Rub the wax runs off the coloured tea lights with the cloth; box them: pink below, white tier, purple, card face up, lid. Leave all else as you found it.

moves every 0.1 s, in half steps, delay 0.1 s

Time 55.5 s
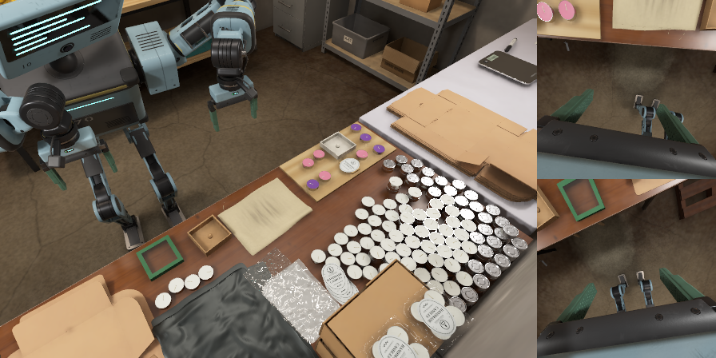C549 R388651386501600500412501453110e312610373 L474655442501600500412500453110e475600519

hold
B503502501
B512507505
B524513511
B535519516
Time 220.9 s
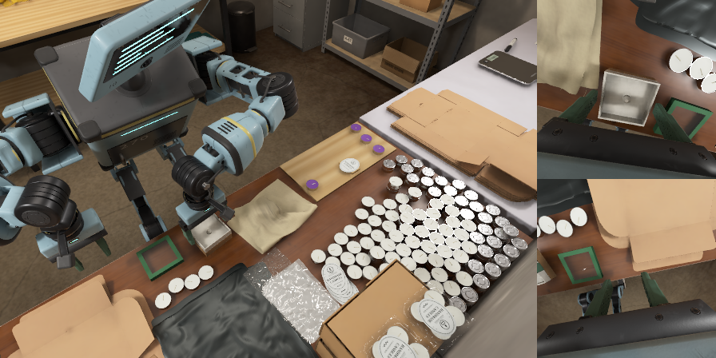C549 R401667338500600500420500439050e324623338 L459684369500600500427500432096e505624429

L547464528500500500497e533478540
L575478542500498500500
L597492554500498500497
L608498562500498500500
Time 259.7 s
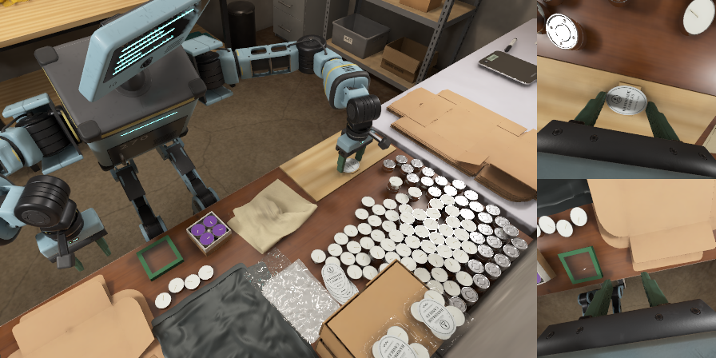C549 R401667338500600500420500439050e324623338 L562690431500600500420500440070e533635502

hold
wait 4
L500478500
L497456497
L484438487500500500497e499476494
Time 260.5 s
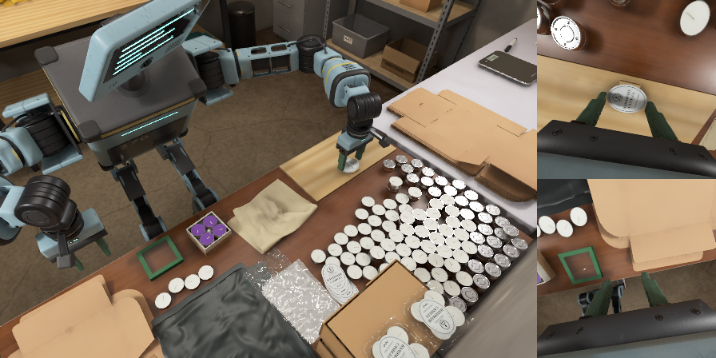C549 R401667338500600500420500439050e324623338 L562687431500600500420500440067e533635502

L463434475e498472486
L430452454500498500500e499476477
L409478441500496500497e500480465
L437494460e500490476
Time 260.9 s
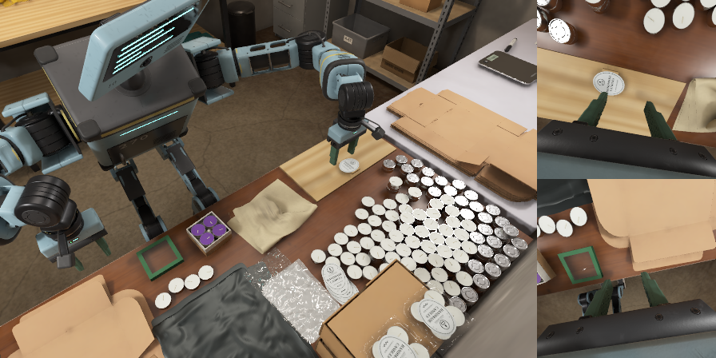C549 R401667338500600500420500439050e324623338 L550676423500600500421500439061e533630499

L479498487500500500497e500498491
hold
L500500500500500500497
hold
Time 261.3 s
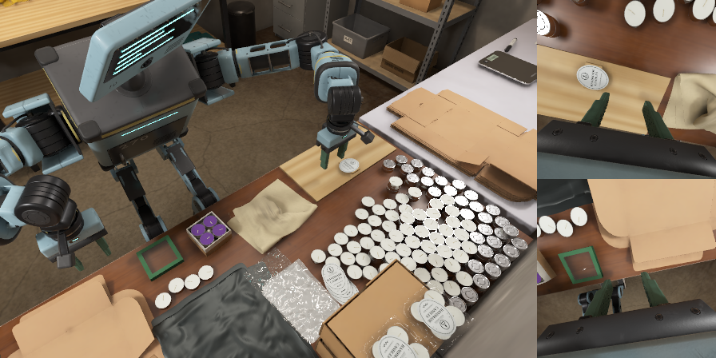C549 R401666338500600500420500439050e324623338 L545675420500600500421500439055e533628495

L500500500500500500497
hold
L500500500500500500497
L500500500
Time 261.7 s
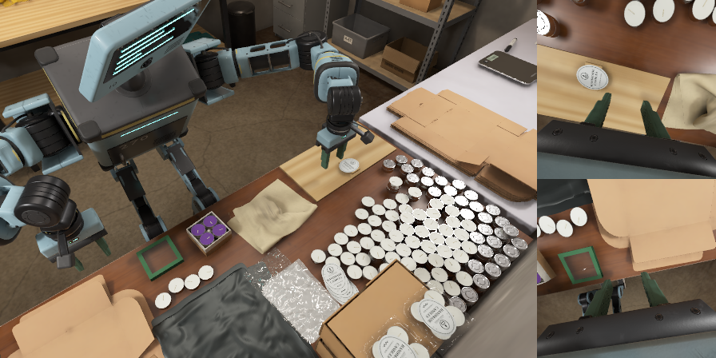C549 R401667338500600500420500439050e324623338 L545675420500600500421500438049e533628495

L500500500500500500497
hold
L500500500500500500497
hold
